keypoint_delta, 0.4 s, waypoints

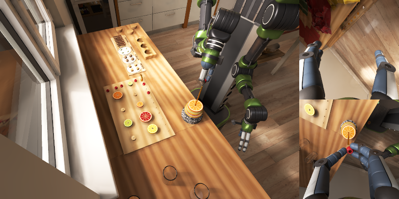R 236 513 507, 5 100 -4, 58 0 82, 8, tips 0 -14 145, 12 11 147, -12 13 147. L 539 923 401, -8 89 -45, 39 45 81, 126, tips 0 75 145, 12 -74 147, -12 -74 147. Base. Camera 1640, 0 79 61, 100 0 0

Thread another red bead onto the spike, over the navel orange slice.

R500506498504501506495501492t500505499i500497499m500495498 L500500500 B500500500
